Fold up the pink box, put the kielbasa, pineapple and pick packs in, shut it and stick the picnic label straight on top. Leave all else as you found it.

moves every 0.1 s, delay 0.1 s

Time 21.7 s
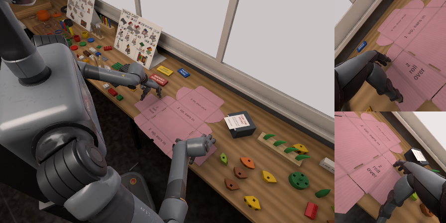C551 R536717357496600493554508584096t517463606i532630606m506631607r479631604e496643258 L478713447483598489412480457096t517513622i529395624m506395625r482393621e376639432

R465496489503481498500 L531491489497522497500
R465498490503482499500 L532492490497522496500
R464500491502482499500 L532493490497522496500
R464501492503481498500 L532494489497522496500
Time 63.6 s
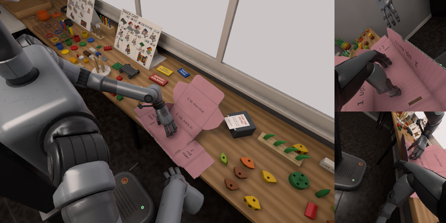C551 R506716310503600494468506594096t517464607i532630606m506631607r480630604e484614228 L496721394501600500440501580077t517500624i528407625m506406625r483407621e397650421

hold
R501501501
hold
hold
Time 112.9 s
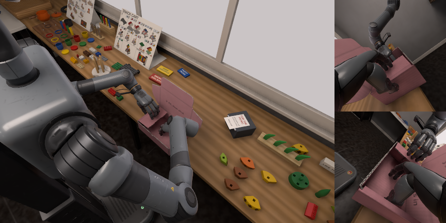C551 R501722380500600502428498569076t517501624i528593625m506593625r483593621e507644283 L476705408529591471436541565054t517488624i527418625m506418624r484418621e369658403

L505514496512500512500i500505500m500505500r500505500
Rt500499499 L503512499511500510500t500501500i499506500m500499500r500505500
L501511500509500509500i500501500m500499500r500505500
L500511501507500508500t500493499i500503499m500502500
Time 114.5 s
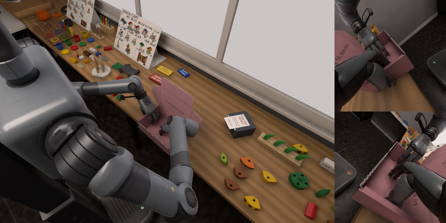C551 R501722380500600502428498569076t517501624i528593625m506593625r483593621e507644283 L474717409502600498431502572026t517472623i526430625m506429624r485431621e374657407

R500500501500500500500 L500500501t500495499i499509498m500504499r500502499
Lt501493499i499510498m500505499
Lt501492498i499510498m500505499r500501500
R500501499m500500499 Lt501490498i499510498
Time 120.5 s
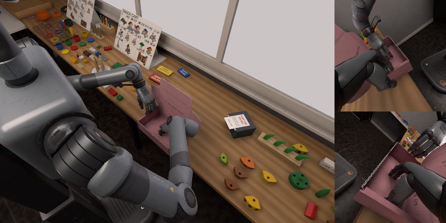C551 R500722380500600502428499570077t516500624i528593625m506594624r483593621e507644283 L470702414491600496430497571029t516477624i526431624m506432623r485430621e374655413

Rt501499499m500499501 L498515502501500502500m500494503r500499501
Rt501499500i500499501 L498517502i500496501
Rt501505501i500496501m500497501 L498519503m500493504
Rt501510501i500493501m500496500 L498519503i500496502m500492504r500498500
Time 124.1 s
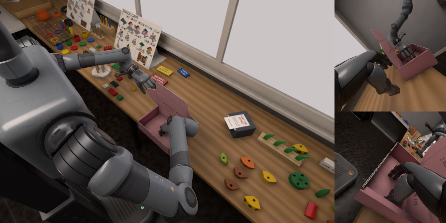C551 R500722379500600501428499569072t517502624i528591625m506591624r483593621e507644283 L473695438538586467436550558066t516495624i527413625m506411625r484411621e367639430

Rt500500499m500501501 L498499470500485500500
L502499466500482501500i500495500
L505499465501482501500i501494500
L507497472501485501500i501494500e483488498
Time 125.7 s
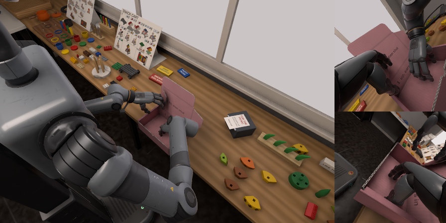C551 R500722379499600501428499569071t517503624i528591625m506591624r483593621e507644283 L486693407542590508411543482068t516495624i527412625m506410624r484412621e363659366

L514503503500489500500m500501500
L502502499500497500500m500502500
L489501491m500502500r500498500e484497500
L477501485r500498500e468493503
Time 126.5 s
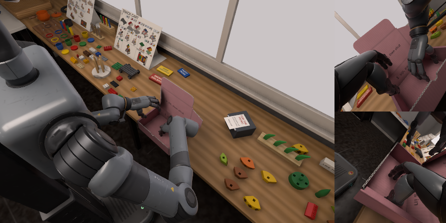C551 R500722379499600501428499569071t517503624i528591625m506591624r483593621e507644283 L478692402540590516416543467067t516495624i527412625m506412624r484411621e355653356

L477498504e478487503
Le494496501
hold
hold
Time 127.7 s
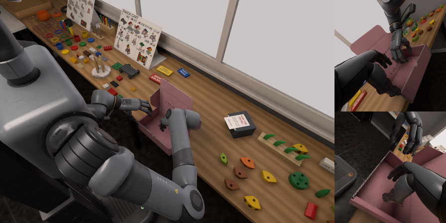C551 R500704380500600500428500570039t518524623i526576624m506582624r484589621e511640279 L468693394534594505407534488075t517499624i528408625m506407624r483407621e341648380

R530478468503505510500 L520506498499506509500e527512530
R516492484 L511503499500502504500e514507508
R503499496500500502500
L498499501
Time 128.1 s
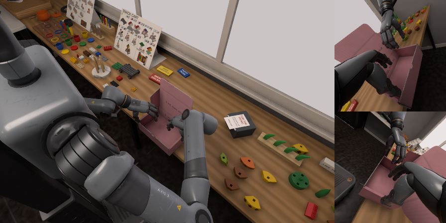C551 R510694369490599504433490574065t517506624i527588625m506588624r484589621e512633268 L475695392522597501403522498076t517500624i528407625m506407624r483407621e350652394

hold
hold
R502501499
R503499498500500501500 L502501500500500501500
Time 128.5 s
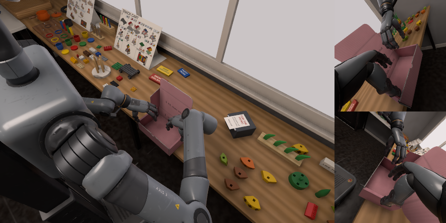C551 R509693370489599504433490573066t517505624i527589625m506588624r484589621e512633268 L474695393523597501403523498076t517500624i528407625m506407624r483407621e350652394

R525484480504506510500 L515509504500501507500
R554465457508513522500 L532520509499502515500
R563457455510515528500 L534527509499503515500
R553457469510514527500 L521531505500502510500
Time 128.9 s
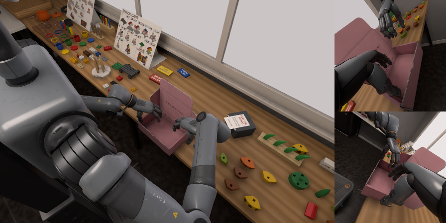C551 R519686361475596511442476578067t517505624i527589625m506589624r484589621e512629261 L480699395512599500401512500076t517500624i528407625m506407624r483407621e361656400

R537457489509513525500 L507534502500500506500
R524454507508512524500 L499534502500500503500
R521452520508512523500 L497530501500500501500
R526453527508512523500 L499521501
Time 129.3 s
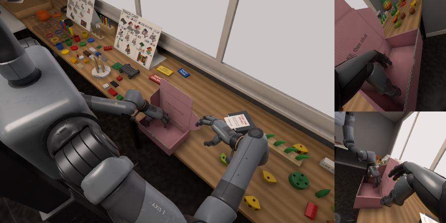C551 R537666355445578532474448581067t517505624i527589625m506589624r484589621e512628260 L486714396500600500400500502076t517500624i528407625m506407624r483407621e372659402

R532454531508512522500e511502525 L501515500
R532457533507511521500e512499527 L501513499
R523467526505508515500 L500510499
R510483514503504507500
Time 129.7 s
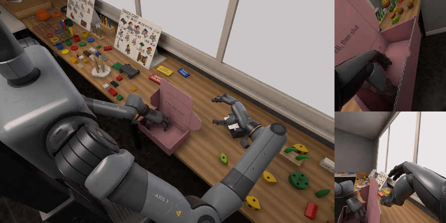C551 R548647367432556548503436577067t517505624i527589625m506589624r484589621e517629271 L486721396500600500400500501076t517500624i528407625m506407624r483407621e373659400

R502496504501502502500 Lt500499500
Lt500499500m500498501
Lm500497501
hold
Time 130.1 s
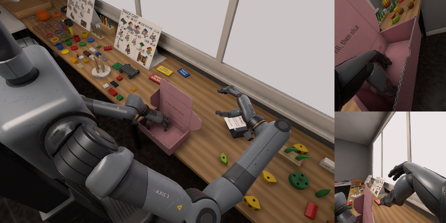C551 R552640372430546554514434574067t517505624i527589625m506589624r484589621e517629274 L486721396501600500400501501076t517500624i528407625m506408624r483407621e373659400

R498503502 Lt500498500
R485514507501502503500
R471526513502504506500 Lm500496502
R466531518503505508500e474532497
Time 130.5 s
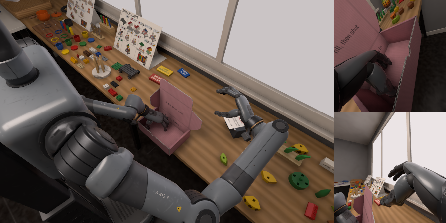C551 R549642373430545555516434574067t517505624i527589625m506589624r484589621e516631273 L486721396501600500400501501076t517500623i528407625m506408624r483407621e373659400

R468530522503505507500
R470530525502503504500 Lt500498500m500495501
R472530528 Lt500498500
R473529529
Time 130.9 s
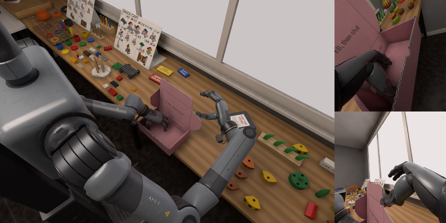C551 R534655383430536561526433570067t517505624i527589625m506589624r484589621e506643273 L486721396502600501400502501076t517500623i528407625m506408625r483407621e373660400

R474527527500500499500 Lm500495501
R483518517505497491500e496506515
R494508507510495482500 Lm500494501
R499502502512494479500 Lt500498501
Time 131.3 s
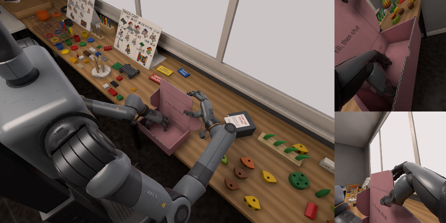C551 R523666393430538561522430568067t517505624i527589625m506589624r484589621e502648281 L486721396502600501400502501076t517500623i528407625m506408625r483407621e373660400

R499501501513493478500
R497499498515495477500
R495500493516498477500
R494501491517499477500e493505493 Lm500494500
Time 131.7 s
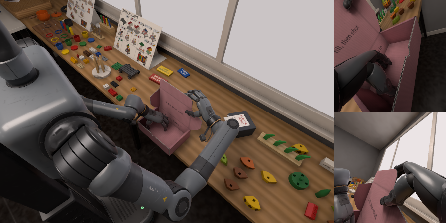C551 R523666394438546563494417555067t518505624i527589625m506589624r484589621e502649286 L486721396501600501400501501075t517500624i528407625m506408625r483407621e373660400

R495503491517500477500t496500499i500499499e492505493 Lm500494500
R496507492517502478500t494500499i500498500e488506491 Lm500494500
R496509491515505479500t491499499 Lt501499500
R495512490511510480500t490497499
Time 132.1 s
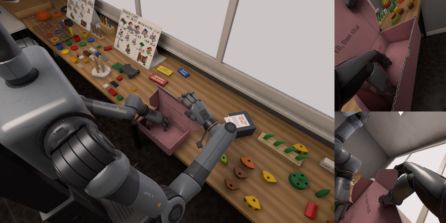C551 R520667390454547575464413533066t523507624i528590624m506589624r484589621e498651282 L486721396501600501400501501075t516499624i528407625m506406624r483407621e373660400

R494515490507515482500t489495499i500495500
R494518490506519485500t490493499i499494500 Lm500495501
R495520492506521487500i499492500 Lm500496501
R496521495506523488500t497495500i499490501
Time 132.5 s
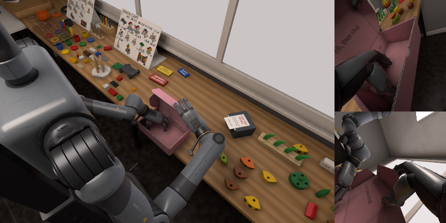C551 R517671385486543589446421530068t514506623i528594624m506589624r484589621e484656272 L486721396501600501400501501076t516499624i528407625m506406624r483407621e373660400

R497522498506525490500t504500501i499489501
R499522500506524493500t505502501i499489501e451508500
R500521501506521495500t505503501i499490501e458506507
R502514501504513497500 Lt502499500
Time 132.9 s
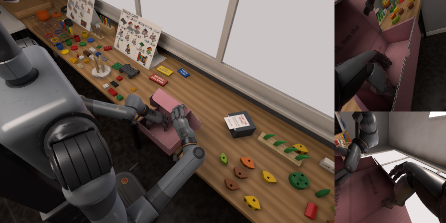C551 R516679384523533591447425541070t514503623i528590624m506589624r484589621e463660268 L486721396501600501400501501076t516499624i528407625m506406625r483407621e373660400

R502506498i499491501 Lm500497501
R499495486 Lt502500500
R498485472498499501500
R511481464491493505500
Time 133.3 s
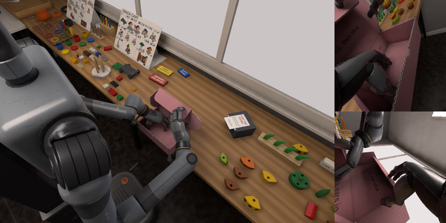C551 R516681383534529590450425543066t516505624i527586625m506589624r484589621e455660268 L486721396501600500400501502076t517499623i528407625m506406625r483407621e373660400

R527481462484487509500i500498499e546478460
R536486466481485511500i500499499e560474467 Lm500497500
R537491470480484511500i500501499
R533494475480484510500i500505500
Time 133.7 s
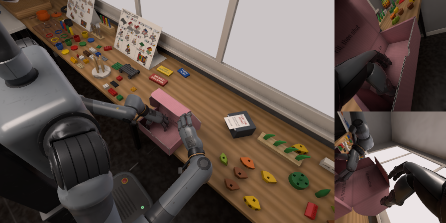C551 R524673365516549586450429550064t516505624i527582625m506589624r484589621e470651253 L486721396501600501400501502076t517500623i528407625m506407625r483407621e373660400

R533498479479485510500i501506500
R540509489478486509500
R548519499478486507500
R548524509480488506500
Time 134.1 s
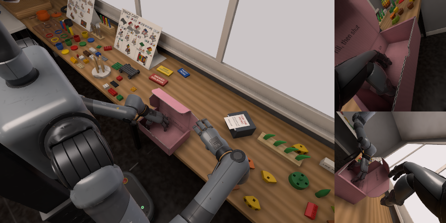C551 R536673356491571570447437557066t516505624i527587625m506589624r484589621e495641254 L486721396501600501400501502076t517500623i528407625m506406624r483407621e373660400

R543526516481489505500 Lm500497501
R531529527484491503500
R517531540488493502500 Lt502498501
R495529546491496501500
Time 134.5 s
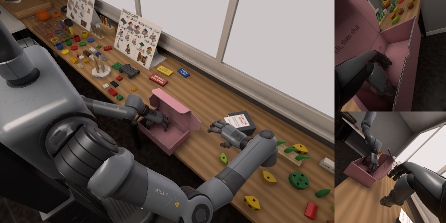C551 R556685361472587541441451564067t516505624i527588625m506589624r484589621e516635282 L486721396501600501400501502077t517500623i528407625m506407624r483407621e373660400

R475522546494498500500
R473515532
R486506514500500499500 Lm500496501
Lt501499500i500501500m500499501
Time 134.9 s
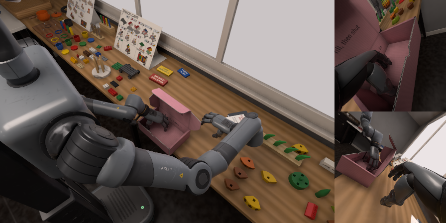C551 R550695377469590532439456565067t516505624i527588625m506589624r484589621e516636299 L486721396501600500400501502076t517500624i528407625m506407624r483407621e373660400

Lt500494500i500504500m500502500
Lt500488501i500507501m500504500
Lt500485501i499507501m500504500
R500500499 Lt500490500i500503500m500503500
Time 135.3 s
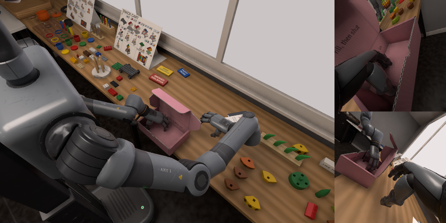C551 R548695378470590532438456565067t516505624i527588625m506589624r484589621e516636298 L486721396501600501400501502075t517500624i527410625m506407624r483407621e373660400

R499501490501500501500e500500489 Lt501494500i500501500m500501500
R496502482503500503500e498503481 Lt501498500i500499500m500499500
R490503480504500504500 L498508501t501500500m500498500
R485502483503501503500 Lt500501500i500498500
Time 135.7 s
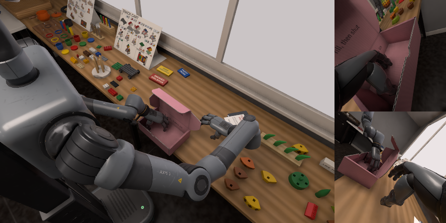C551 R547696374468589534439454564067t516505624i527588625m506589624r484589621e515637293 L486721396501600500400501501068t516495624i527411625m506410624r483407621e373660400

R480502487502503503500
R476502490502505502500 Lt500502500i500497499
R473500493501510501500i500502500
R470499497500516500500 Li500496500
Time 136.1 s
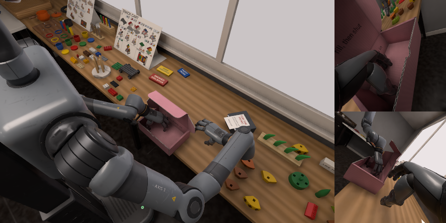C551 R539696368467586539444449565065t516505624i527585625m506589624r484589621e509642280 L486721396501600500400501502069t516496624i527412625m506408624r483407621e373660400

R466499501500518500500i501505500
R464498505499519499500i501506500e471502459 Lm500498501
R464495510497522498500i501507500e473496461 Lt501501500
R467494514496525498500
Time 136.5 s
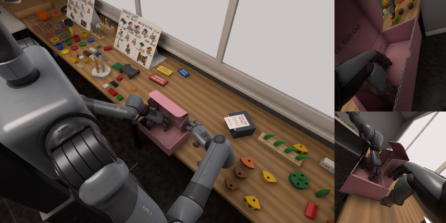C551 R527696367476586544460450577065t516505624i527585625m506589624r484589621e496644261 L487721396501600500400501502071t516497624i528409625m506409624r483407621e373660400

R472494516498522499500i500501500
R481495517499518499500i500498500m500504501
R486498518498516499500m500504501
R487499519499516499500i500498500m500504500
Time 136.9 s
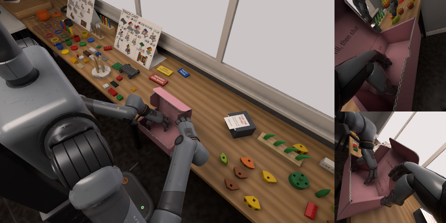C551 R514693373494589545489455589067t516505624i528590625m506586625r484589621e487644252 L486721396501600500400501502072t516497624i528409625m506408624r483407621e373660400

R488500523499520499500m500504500
R491501527498524500500
R498502528498524500500
R503503525499520499500r500501500e445516549
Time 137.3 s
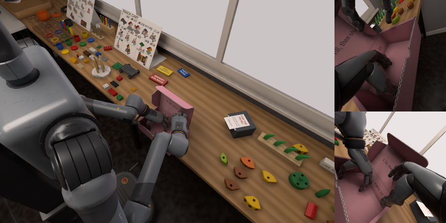C551 R510693382507590543516457589067t516505624i527589625m506590625r484588621e462658263 L486721396501600500400501501072t516497624i528409625m506408624r483407621e373660400

R503503516499512499500m500500499e471506529
R500502504m500499500r500503500e491501507
R493502489m500499500e499496484
R486501477m500499500r500503500e499490468
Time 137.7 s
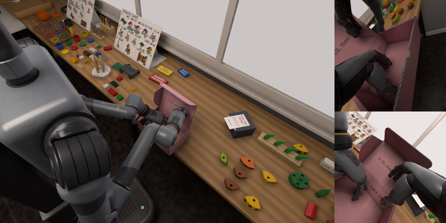C551 R510693388515590540533457584067t516505624i527589625m506590625r484587621e447661275 L486721396501600500400501502072t517497624i528408625m506408624r483407621e373660400

R487500468m500499500r500501500e496486462
R493498462
R501497457r500499500
R506496459
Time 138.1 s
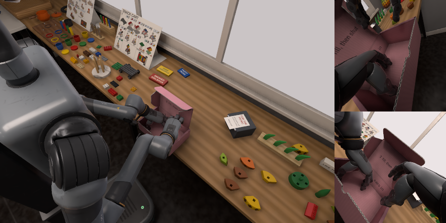C551 R505693377515590540532457585067t516505624i527589625m506589625r484590621e446656259 L486721396501600500400501502072t517497624i528408625m506408624r483407621e373660400

R505497475
hold
R501501501
hold
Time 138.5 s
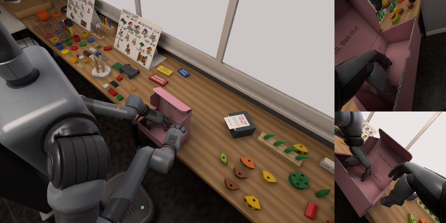C551 R506692363515590540532457584067t516505624i527589625m506589625r484589621e447649248 L486721396501600501400501501072t517497624i528408625m506409624r483407621e373660400

hold
hold
hold
R509499489493496502500 L497499501t500502500
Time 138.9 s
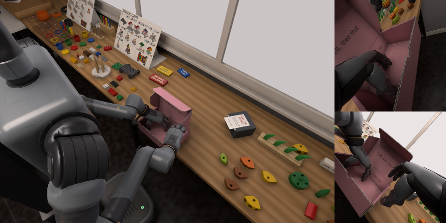C551 R507692363515591540532458585067t516505624i527589625m506589625r484589621e447649248 L486721396501600500400501502072t517497624i528408625m506409624r483407621e373660400

R518496478486492505500 L498492500500498500500i500499499
R521493476484491505500 L503490498501489497500t500503500i500498500m500499500r500499500
R519492480483491505500 L507494494503479493500m500498500
R512491487483491504500 L508498493505474491500t500502500i500498500r500499500e499508442
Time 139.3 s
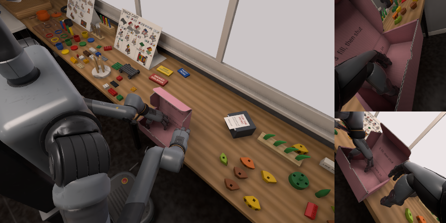C551 R512691355507596525526474593067t517505624i527589625m506589625r484589621e464643241 L486718396502600501400502494075t517499624i528408625m506407625r483407621e372660397

R508490494483491503500 L508499494505474491500r500499500e504504454
R505488501484490503500 L510499496504474491500e508502473
R506485507486489502500 L513499496504474491500e513502487
R510477513492487501500e537492520 L515499496504474491500e519503498
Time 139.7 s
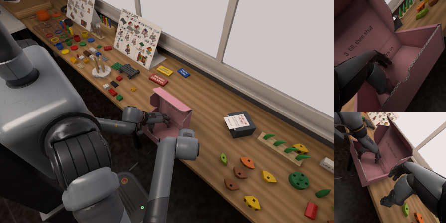C551 R515687351500600501512499599067t517505624i527588625m506589625r484589621e486636242 L491717394513599510411516457079t517501624i528406625m506405625r483406621e373663378

R514469517497484500500e535491521 L516498498504475491500e524503507
R516466520500485500500 L514498504503485494500e521502515
R517466522500487500500 L512499511501495497500e515501521
R517468524500492500500 L510501518e512499525
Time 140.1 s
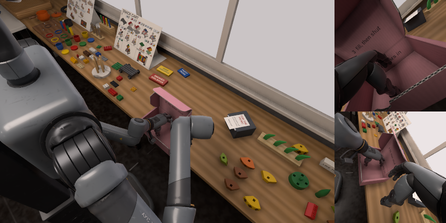C551 R521674357501600493490507599067t517505624i527588625m506589625r484589621e502632251 L497716394520596521432529432079t517501624i528406625m506405625r483405621e382664380

R516470523500496500500 L511501524e512498527
R509482514 L513500530e513498523
R503494505 L515500533e513498518
L516500533e515497515
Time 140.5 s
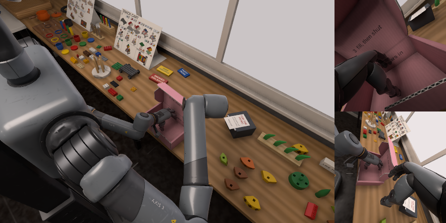C551 R528663366502600493482507598067t517505624i527588625m506589625r484589621e511629261 L503717404521596521433529432079t517501624i528406625m506405625r483405621e388663390

L516499535e516496515
L516499536e516495515
L516500536e517495515
L517501536e518494515
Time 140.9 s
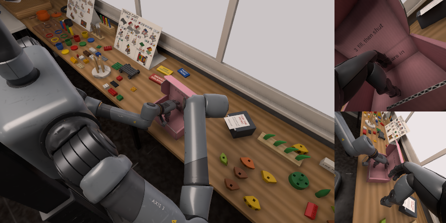C551 R528662366502600493482507598067t517505624i527588625m506589625r484589621e511629261 L509716417520596521433529432079t517501624i528406625m506405625r483405621e394662397

L517500536
L517500535
L517500534
L514500530
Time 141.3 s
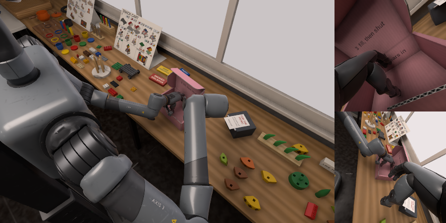C551 R528662366502600493482507598067t517505624i527588625m506589625r484589621e511630261 L518717435520596521433529432079t517501624i528406625m506405625r483405621e403659403

L511500525
L510500521
L508500518
L505500510
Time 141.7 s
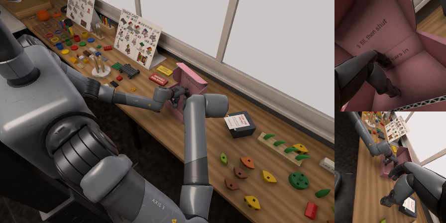C551 R528663366502600493482507598067t517505624i527588625m506589625r484589621e511629261 L523716445520596520433529432079t517501624i528406625m506405625r483405621e411655407

hold
L500500500
hold
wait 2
L499500499
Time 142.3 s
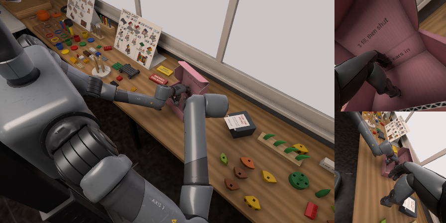C551 R528663366502600493482507598067t517505624i527588625m506589625r484589621e511629261 L525716449521596521433529432079t517501624i528406625m506405625r483405621e412654408

R500500499
hold
hold
hold
L497491499497500503500t500501500i500499500m500499500r500499500
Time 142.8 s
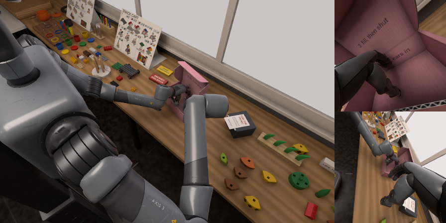C551 R528663365502600493482507598067t517505624i527588625m506589625r484589621e511629261 L525716448521596521433529432079t517501624i528406625m506405625r483405621e412654408

L494481498494500506500
L493477498493500507500
L491475497493500507500e494497511
L482466494494498505500
